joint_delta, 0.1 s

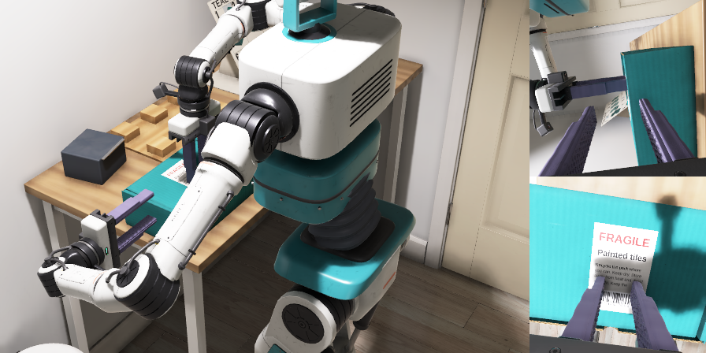R joints 86 7 -96 107 -96 85 -78, 324 39 105, 0 0 -100, -2 -100 0, 35. L joints 1 60 -28 87 -27 80 -26, 330 209 113, -1 -100 0, 0 0 -100, 58. Torso joints 369. Base. Camera -590 1180 1106, 44 -69 -57, -84 -54 0

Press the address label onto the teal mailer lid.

R499496499519497501524500 B500500500
